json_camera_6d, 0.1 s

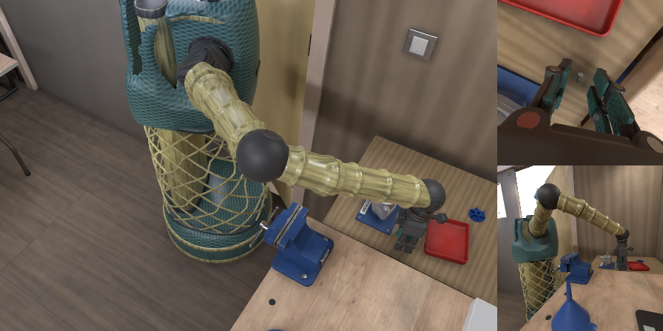R 466 225 1337, 1 64 77, -31 73 -60, 36. Base. Camera 1199, 0 -64 -77
{"arm": {"position": [0.466, 0.225, 1.337], "rotation": [0.950, 0.233, -0.205, -0.311, 0.733, -0.605], "gripper": 0.036}, "base": [0.000, 0.000, 0.000]}

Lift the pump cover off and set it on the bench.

{"arm": {"position": [0.466, 0.197, 1.306], "rotation": [0.947, 0.220, -0.234, -0.319, 0.726, -0.609], "gripper": 0.036}, "base": [0.000, 0.000, 0.000]}
